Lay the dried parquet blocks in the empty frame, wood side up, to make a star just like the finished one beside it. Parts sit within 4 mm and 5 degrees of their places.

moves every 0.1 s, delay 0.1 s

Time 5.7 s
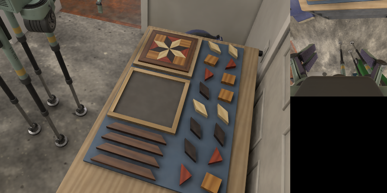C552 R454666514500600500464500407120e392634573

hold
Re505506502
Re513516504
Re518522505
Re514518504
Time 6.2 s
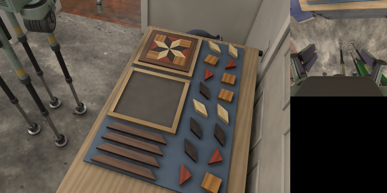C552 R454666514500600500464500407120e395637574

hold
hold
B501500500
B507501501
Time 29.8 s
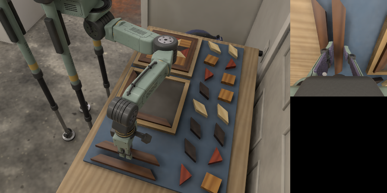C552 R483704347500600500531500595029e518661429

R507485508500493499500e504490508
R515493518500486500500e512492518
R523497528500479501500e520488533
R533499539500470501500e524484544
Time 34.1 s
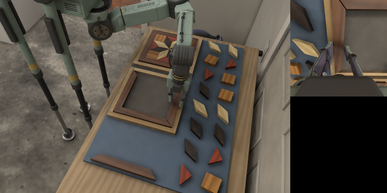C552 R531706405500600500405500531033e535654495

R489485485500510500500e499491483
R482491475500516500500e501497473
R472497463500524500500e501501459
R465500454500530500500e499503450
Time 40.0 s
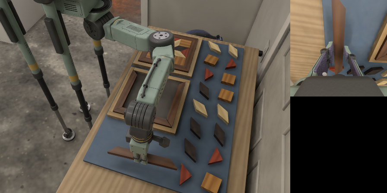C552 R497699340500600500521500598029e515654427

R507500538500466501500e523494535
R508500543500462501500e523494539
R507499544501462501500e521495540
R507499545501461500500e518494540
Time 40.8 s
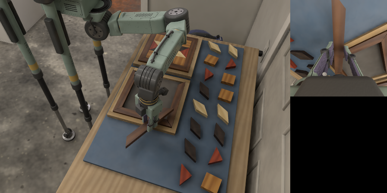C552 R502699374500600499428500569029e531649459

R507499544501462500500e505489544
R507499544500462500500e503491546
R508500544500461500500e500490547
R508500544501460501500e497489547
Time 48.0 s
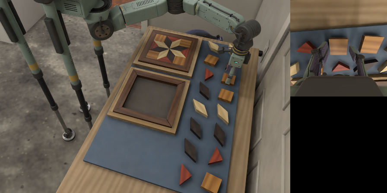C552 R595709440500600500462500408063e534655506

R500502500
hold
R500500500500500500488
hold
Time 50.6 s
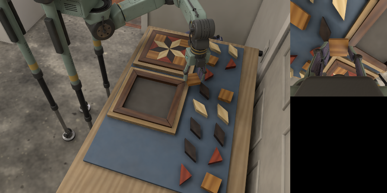C552 R547698429501600500401501485054e529650517

R454504489500529501500e504505493
R466505492500521501500
R480505495500513501500
R490505497500506501500
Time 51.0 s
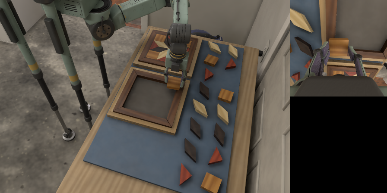C552 R529700425501600500403501525054e530652514

R497504499500502501500
R499504500
hold
R500501500
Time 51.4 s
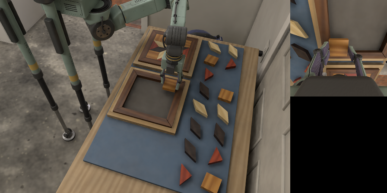C552 R526702424500600500405500531054e531654513

hold
hold
R500501500
R500502500
R500504500
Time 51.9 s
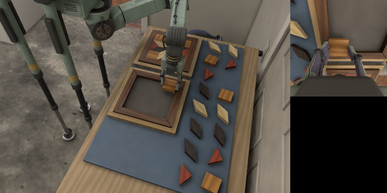C552 R526702424500600500405500531054e531654513

R500505500
R500506500
R500506500
R501505500
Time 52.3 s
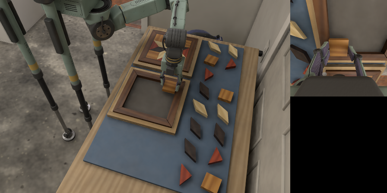C552 R526704424500600500405500531054e531655513

R502505501
R502504501
R501503501
R500502500500500499510
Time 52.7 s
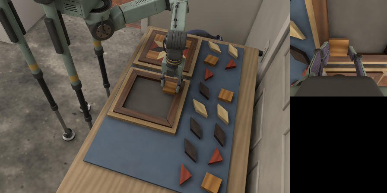C552 R527706424500600500405500531054e531656514

R500501500500500500505
R500500500500500500500
hold
hold
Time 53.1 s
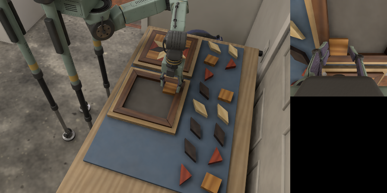C552 R527707424500600500405500531059e531657514

hold
R500495500
R500490500500500500504
R502486501
R505485504e497491504
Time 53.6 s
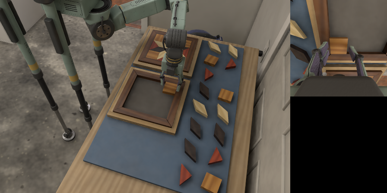C552 R527704424500600500405500531062e531656514

R512489511500501500500
R521494518500503500500
R531498527500504500500
R539500534500505500500e486497529
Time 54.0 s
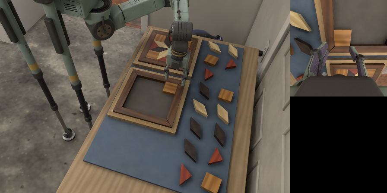C552 R533700430500600500406500533063e530654518

R543500538500505500500e483489529
R546500540500505500500e485494525
R546500540500505500500e489505521
R547501541500506500500e491507517
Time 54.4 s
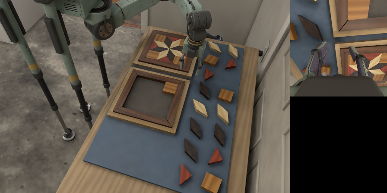C552 R551700446499600500408500540063e524653529

R547501540501506499500e493506513
R545502538501505499500e495506509
R541506535500504499500e497505506
R535508530500504499500
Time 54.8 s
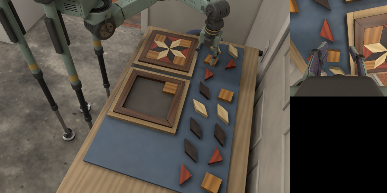C552 R571701463499600500412499547063e520656535

R525509522501503499500
R515508513501502499500
R508507506
R503505502
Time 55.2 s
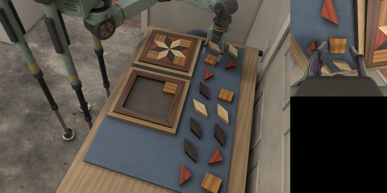C552 R580704471500600500414500551063e520659537

hold
hold
hold
R500504499
R500508499
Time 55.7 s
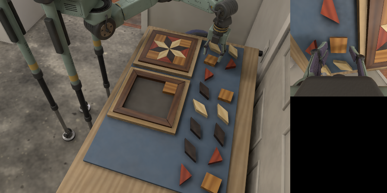C552 R580705471500600500414500551063e520660537

R500511500
R500510500
R500507500
R500505500
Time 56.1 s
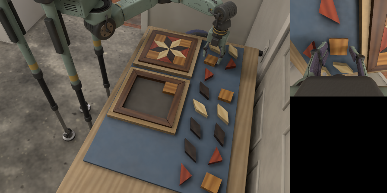C552 R580709471500600500414500551063e520662537

R500503500
hold
hold
R500500500500500500488
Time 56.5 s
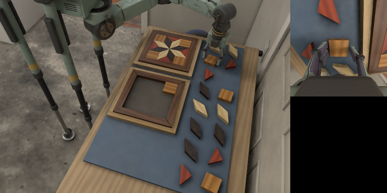C552 R580710471500600500414500551063e520663537

hold
hold
hold
hold
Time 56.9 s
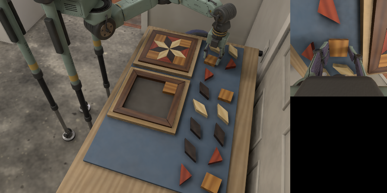C552 R580710471500600500414500551055e520663537

R499500500500500500496
hold
R500500500
hold
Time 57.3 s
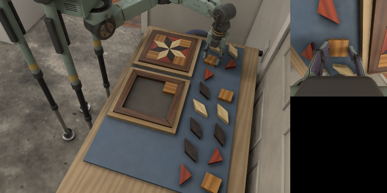C552 R580710471500600500414500551054e520663537

R500497500
R500491500
R500483500e499489499
R500476499e499486498
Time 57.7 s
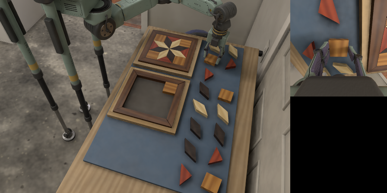C552 R580708471500600500414500551054e520662537

R496476497500498500500e499486498
R490481493500495500500e499488498
R480488487500490500500
R470495479500484500500
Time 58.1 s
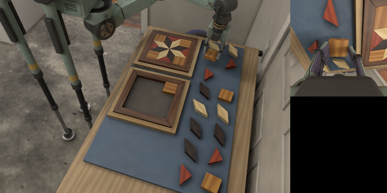C552 R577699469501600500411500546054e520657536

R460499471500479501500
R452500465500475501500e500490497
R448500463500472501500e501486494
R445500462499471500500e503486490
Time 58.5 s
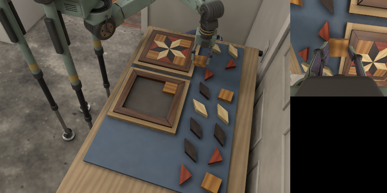C552 R560699457501600501401501516054e519654536

R445500461499471501500e505485486
R446500461499471501500e506481481
R445500461499471501500e507479475
R444500461499471501500e507476470
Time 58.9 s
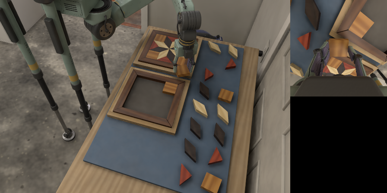C552 R537699440501600500404501474054e521646530

R446499462499471501500e513489464
R446500461500470501500e517496459
R446500460499471501500e519503453
R446500460499471500500e517503447
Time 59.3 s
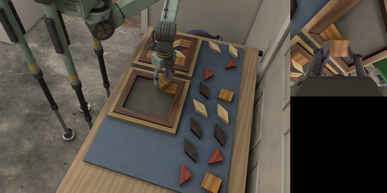C552 R514699424500600501423501436054e526640516

R447500462499472500500e514503445
R449501463499473501500e511506441
R454503467499475501500e506503445
R464505475500480501500
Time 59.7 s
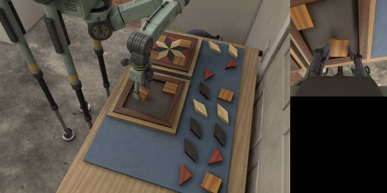C552 R493699409500600500453501412054e532641493

R476505483499487500500
R488504491499493500500e500504484
R495504495e504513491
R498504498500499501500e505515495
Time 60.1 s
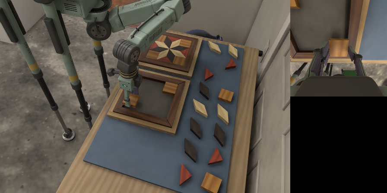C552 R484701403501600500469500405054e532640479

R500503500e503510497
hold
hold
hold
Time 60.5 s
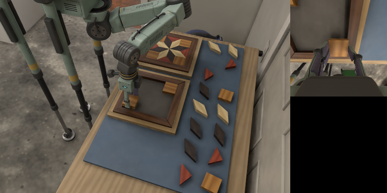C552 R484702402500600500469500405054e533645478

R500501500
R500503500
R500505501
R500506501
R500506500
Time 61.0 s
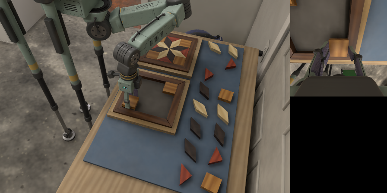C552 R484704403500600500469500405054e534645478

R500505500
R500505500
R499504499
R498504499
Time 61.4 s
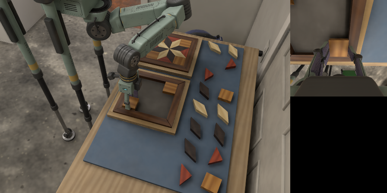C552 R484706403500600500469500405054e534647478

R499503499
R500502500500500500510
R500500500500500500505
hold
